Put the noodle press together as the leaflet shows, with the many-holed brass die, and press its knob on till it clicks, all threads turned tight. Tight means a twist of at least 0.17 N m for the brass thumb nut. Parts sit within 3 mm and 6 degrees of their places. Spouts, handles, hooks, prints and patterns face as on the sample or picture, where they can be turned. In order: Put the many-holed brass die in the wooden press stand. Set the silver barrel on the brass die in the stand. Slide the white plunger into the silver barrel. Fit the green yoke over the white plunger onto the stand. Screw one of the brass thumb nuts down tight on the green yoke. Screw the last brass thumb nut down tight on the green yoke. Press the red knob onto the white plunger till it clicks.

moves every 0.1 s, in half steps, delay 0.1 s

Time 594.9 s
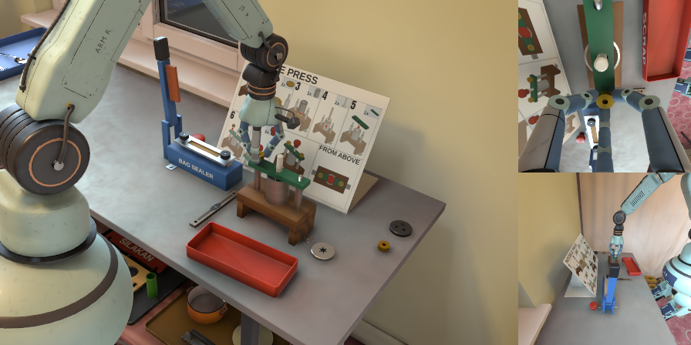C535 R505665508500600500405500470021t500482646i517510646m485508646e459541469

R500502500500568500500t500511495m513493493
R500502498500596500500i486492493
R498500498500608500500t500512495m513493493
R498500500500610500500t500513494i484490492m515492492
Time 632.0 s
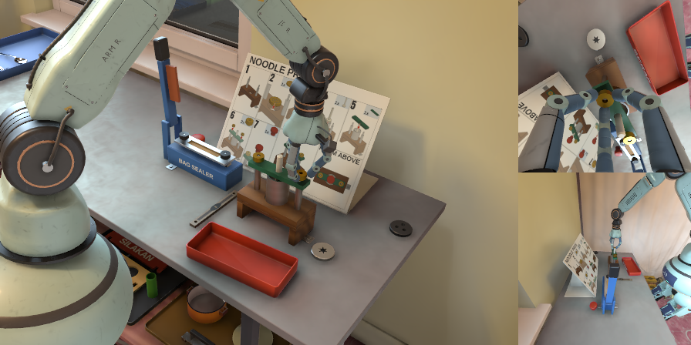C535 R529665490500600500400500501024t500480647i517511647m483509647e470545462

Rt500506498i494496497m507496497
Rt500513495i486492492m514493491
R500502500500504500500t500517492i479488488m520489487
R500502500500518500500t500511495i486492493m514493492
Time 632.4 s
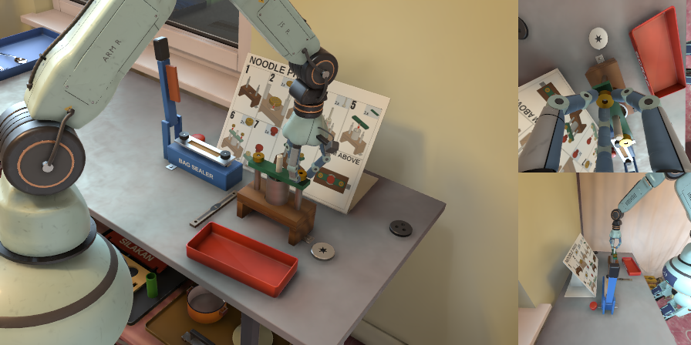C535 R528665490500600500400500500020t500482646i517510646m486507646e470545462

R500502500500536500500
R500502500500568500500
R500502498500596500500t500512495i484491492m515493492
R500502498500608500500t500514494i482490490m517492490
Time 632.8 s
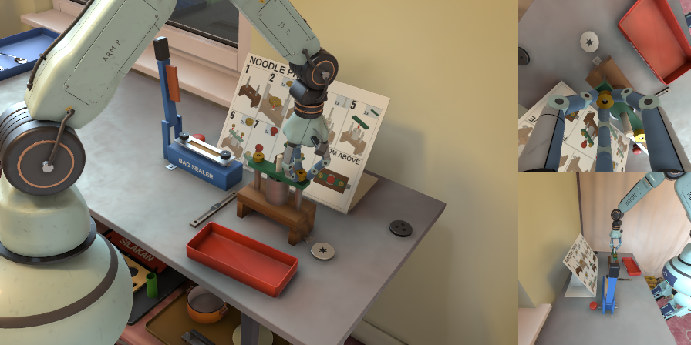C535 R529665490500600500412500547020t500482646i516510646m485507646e470545462

R498502500500610500500t500515493i481489489m519491489
R498502500500612500500
R498502500500612500500
R498500500500612500500
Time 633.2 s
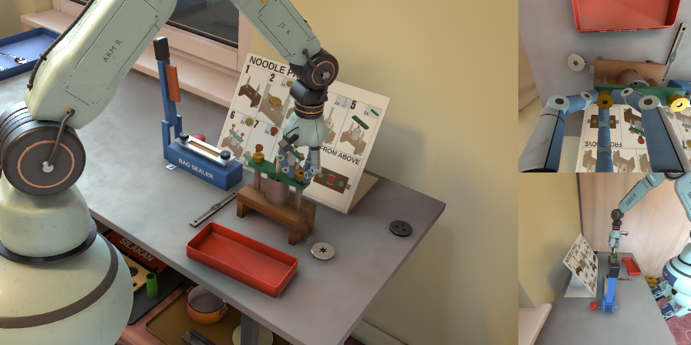C535 R529665490500600500476500597020t500482646i516510646m485507646e470545462

R498500500500610500500
R498502502500610500500
R496500502500610500500
R496500502500610500500
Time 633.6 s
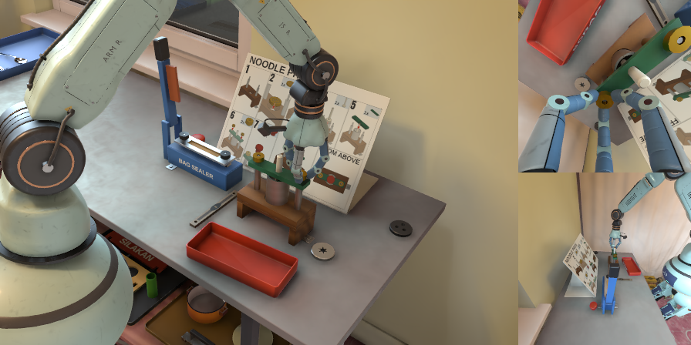C535 R529665490500600500555500583020t500482646i515510646m485507646e470545462

R498502502500610500500
R498500502500610500500m521492488
R498500504500612500500
R498500504500610500500
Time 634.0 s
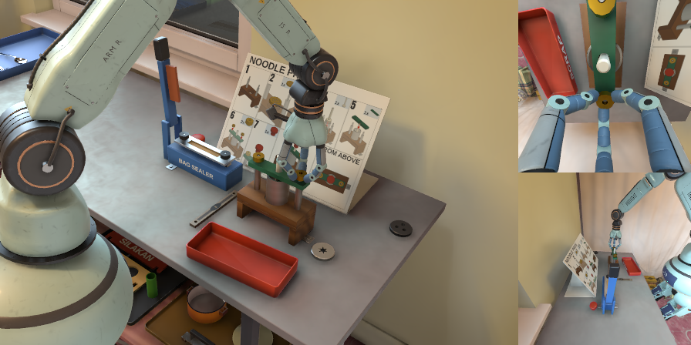C535 R529665490500600500599500515020t500482646i515510646m485507646e470545462

R500500504500610500500m520493489
R500500504500610498500
R500500504500612498500
R500500504502612498500m521492488
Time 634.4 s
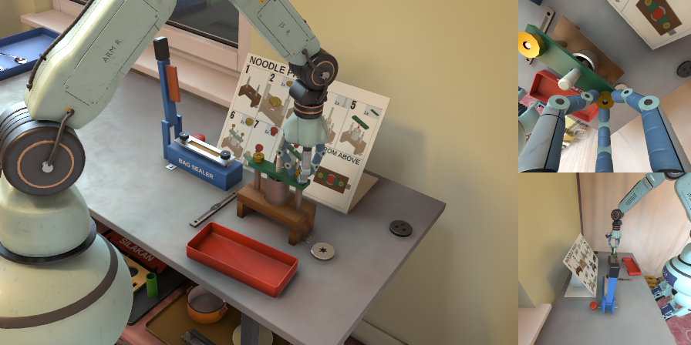C535 R528665490500600499577500437020t500483646i515510646m485508646e470545463

R502500504502610498500
R502500502500610500500
R502500502500610500500
R502500502500612500500
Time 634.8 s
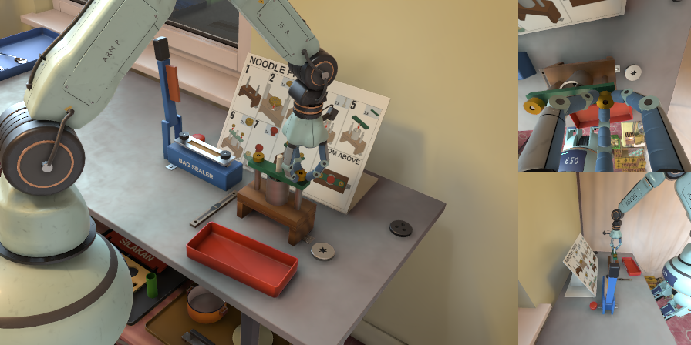C535 R528665490500600500505500400020t500483646i516510646m485508646e470545462

R502500502500610498500
R502500502500610498500
R502498500500604500500t500511495i486491492m516494492
R502492500500566500500t500504499i495497498m505498498
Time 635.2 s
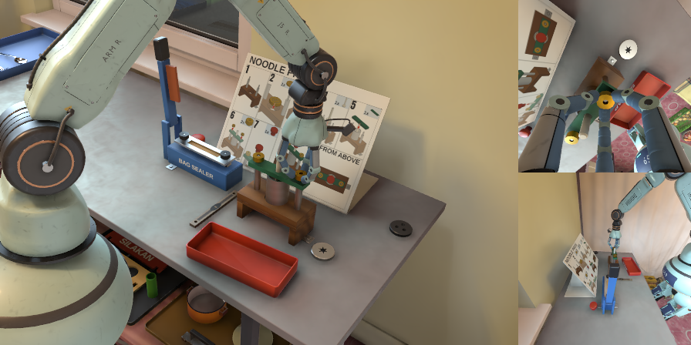C535 R528665490500600500431500428020t500483646i516510646m485508646e470545462

R500488500500514500500t500499500i501501500m499500500
R500488500500456500500t500497500i502501500m497501500
R500492500500412500500t500496499i502501499m497502499
R500498500500392500500
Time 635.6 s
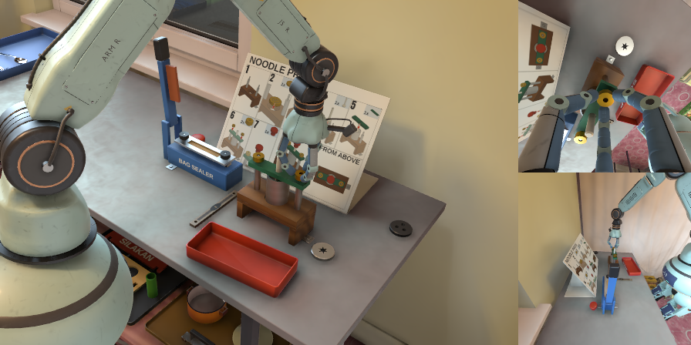C535 R528663490500600500450500413026t500480646i518512646m482509647e469545462

R500500500500390500500i502501500
R500500500500392500500t500499500i501500500m498501500
R500500500500390500500t500499501i501500501
R500502498500388500500t500499501m498501501
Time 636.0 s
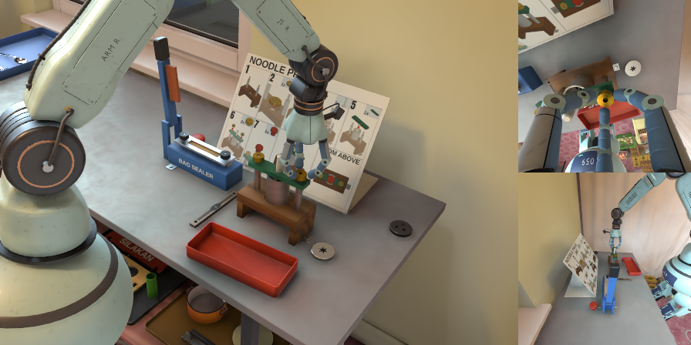C535 R529663490500600500530500405030t500477646i520512646m480511646e469544462

R500502498500388502500i501500501
R500500500500388502500t500499500
R500500500500390500500
R500500500500390500500
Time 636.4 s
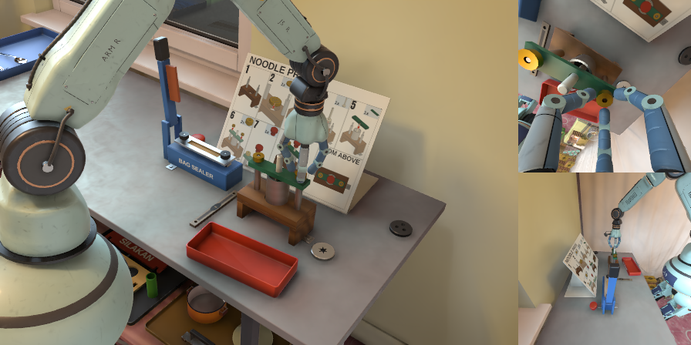C535 R529664490500600500591500459032t500476646i521512647m479512647e469545462

R500500500500390500500
R500500500500390500500
R500500500500390500500
R500500500500390500500
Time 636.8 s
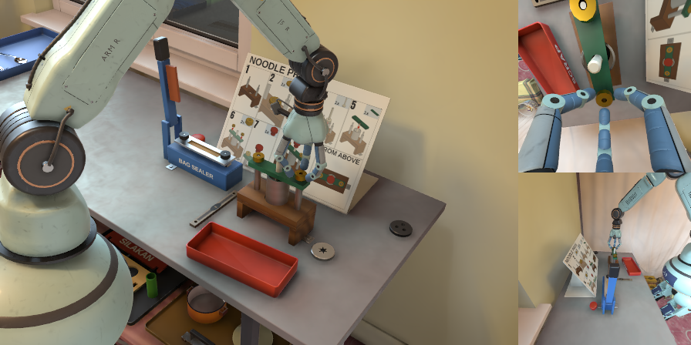C535 R528664490500600500592500539032t500476646i521512647m479512647e469544462

R500500500500388500500
R500500500500390500500
R500500500500390500500
R500500500498388500500
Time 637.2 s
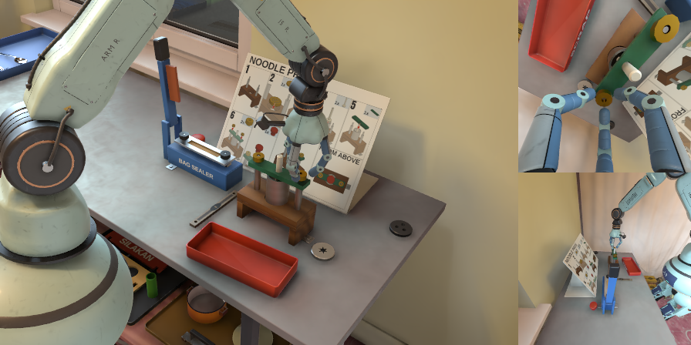C535 R528664490500600500532499595032t500476646i521512647m479512647e469544462

R500500500498390500500
R500500502500390502500
R500500500500390502500
R500500500500388500500
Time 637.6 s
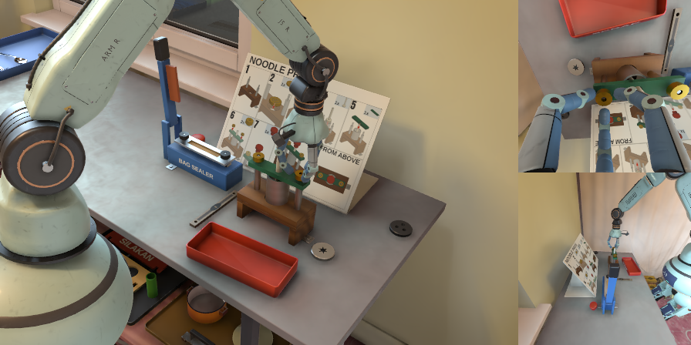C535 R528664490500600500451500587032t500476646i521512647m479512647e469545462

R500500500500390500500
R500500500500390500500
R500500500500396500500t500505500i495497500m505497500
R500506500500422500500
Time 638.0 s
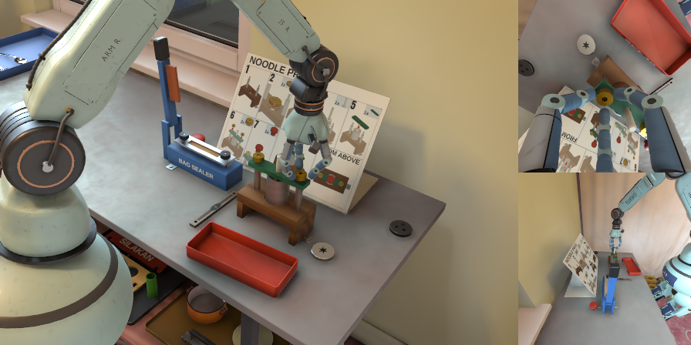C535 R529664490500600500403500524031t500477646i520512647m480511647e469545462

R500512500500448500500i495497500m505497500
R500510500500474500500t500502500i499499499m505497499
Rt500501500i498498499m502499499
Rt500506497i491494495m509496495
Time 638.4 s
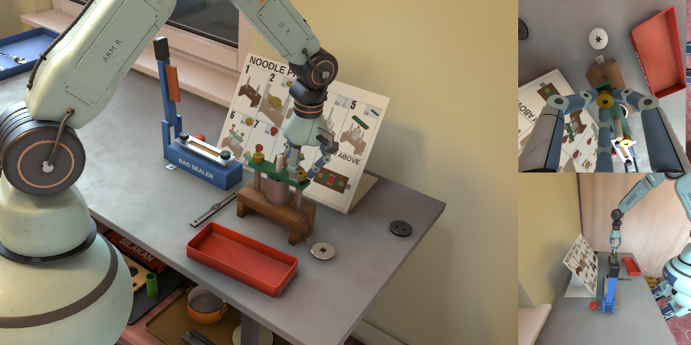C535 R528665490500600500400500500023t500480647i517511647m484509647e470545463

Rt500512494i483489491m516492491
R500502500500504500500t500514493i481489489m517491490
R500502500500518500500t500510495i485491492m514493493
R500502500500536500500t500510496
R500502500500568500500
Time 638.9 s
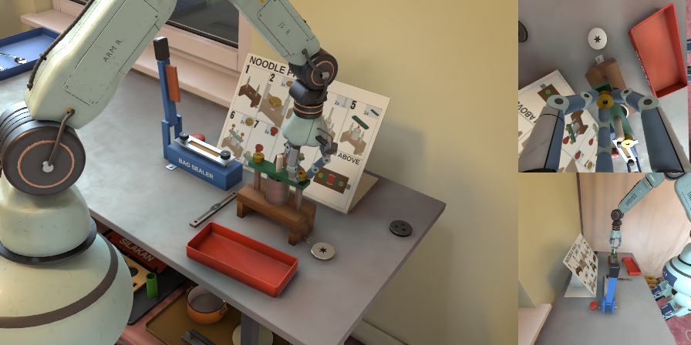C535 R528665490500600500400500509020t500482646i516510646m485508646e470545463

R500502500500596500500t500512495i483490491m516493492
R500502500500608500500t500514494i481489490m517492491
R500502500500610500500t500515492i480488488m519491489
R498502500500612500500
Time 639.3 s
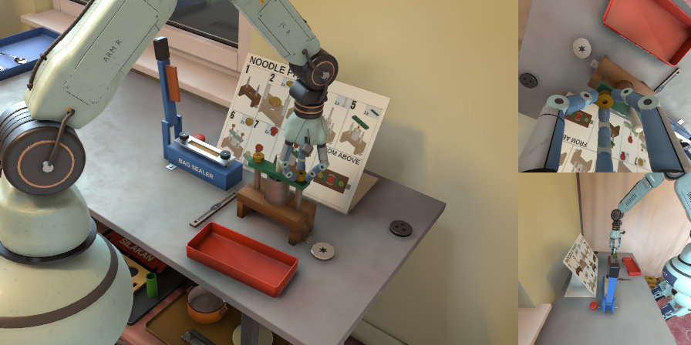C535 R529665490500600500430500572020t500482646i516509646m485507646e470546463

R498502500500612500500
R498500500500612500500t500515493
R498500500500608500500
R498500500500610500500
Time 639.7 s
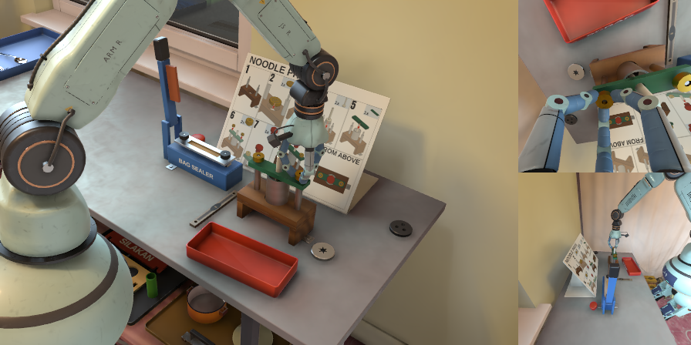C535 R529665490500600500507500600020t500482646i516509646m485507646e470545462

R498500502500610500500
R496500502500612500500
R496500502500610500500m520493490
R498500502500608500500
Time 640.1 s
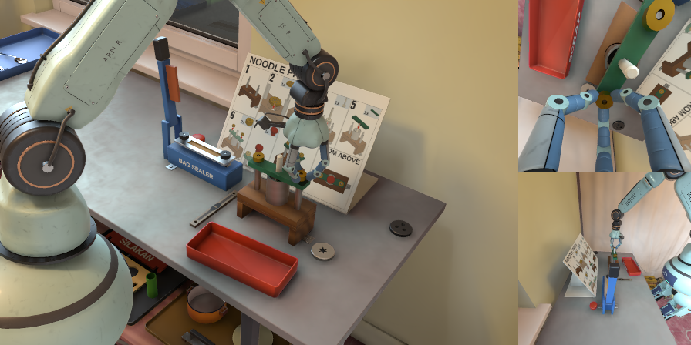C535 R529665490500600500578500562020t500482646i515510646m485507646e470545462

R498500504500610500500
R498500504500610500500
R498500504500610500500i482487489m521492489
R500500504500612500500
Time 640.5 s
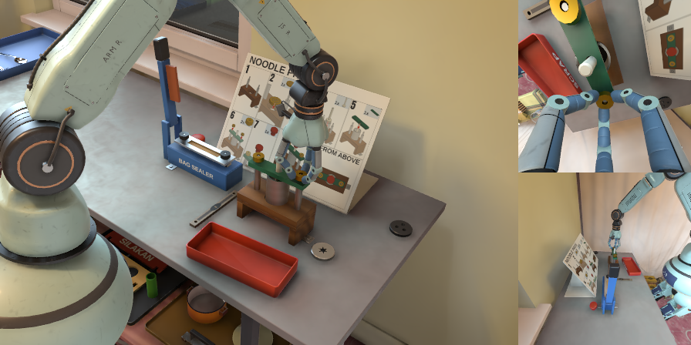C535 R528665490500600500599500484020t500482646i515510646m485508646e470545462

R500500504500610498500
R500500504500610498500
R500500504500612500500
R502500504500612500500
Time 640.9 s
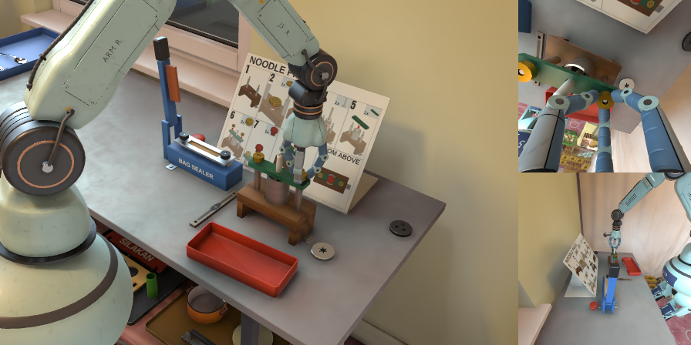C535 R528665490500600500554500416020t500483645i516510646m485508646e470545463

R502500502500610498500
R502500502500608498500
R502500502500610500500
R502500502500610500500
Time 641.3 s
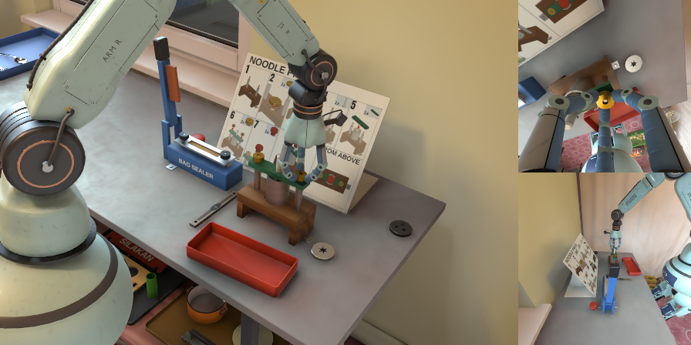C535 R528666490500600500474499403020t500483645i516510646m485509646e470546463

R502498502500600498500t500511495i485490492m516493492
R502494500500562498500t500504499i495496498m505498498
R502488500500514500500t500499500i501500500m499500500
R502488500500458500500t500497500i502502500m497501500
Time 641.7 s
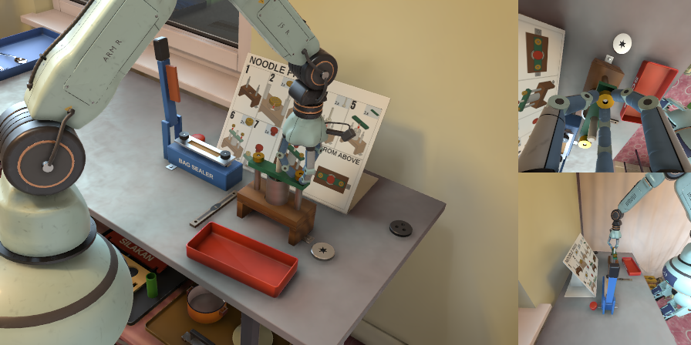C535 R528665490500600500425500434021t500482646i517510647m485509647e470545463

R500492500502412500500t500497499i503502499m497502499
R498498500500394500500
R500500500500390500500
R500500500500390502500t500499500i501500500m498501500
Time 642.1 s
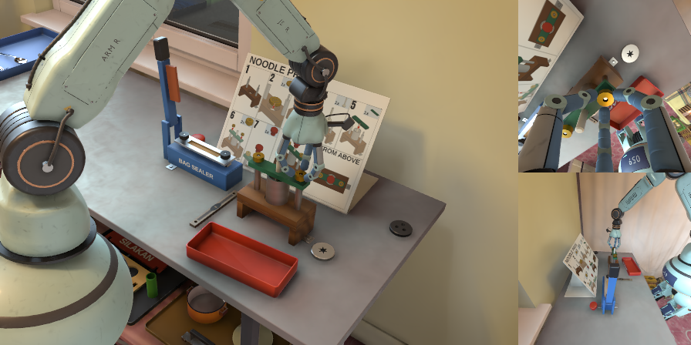C535 R528664490500600500479500402028t500479645i520512646m482511646e469545462

R500500498500390502500t500498501
R500502498500388500500m498501501
R500500500500388500500
R500500502500388500500
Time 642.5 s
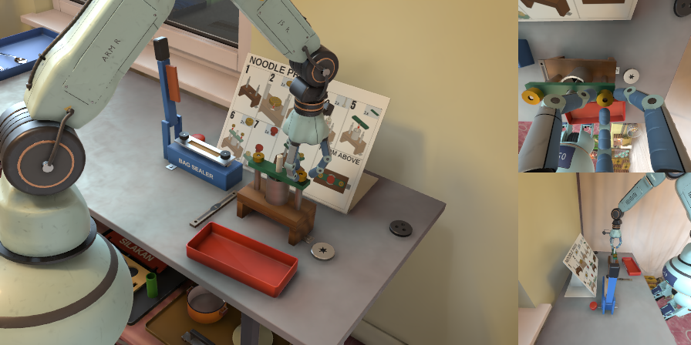C535 R528664490500600500559500419031t500477646i520512646m480512646e469545462

R500500500500390500500
R500500500500392502500t500499500
R500500500500392502500
R500500500500388500500
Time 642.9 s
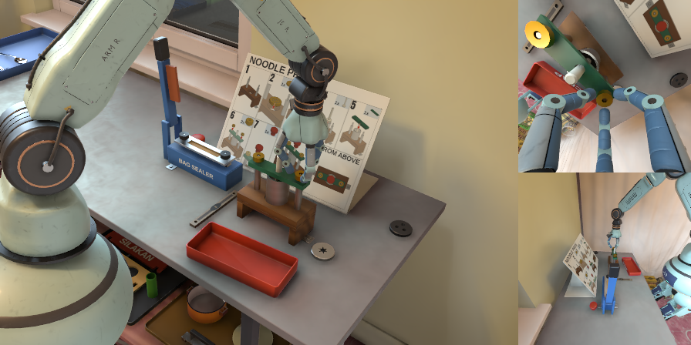C535 R528664490500600500599500489032t500476646i520512646m479512647e470545462

R500500500500390500500
R500500500500388500500
R500500500500388500500
R500500500500390500500
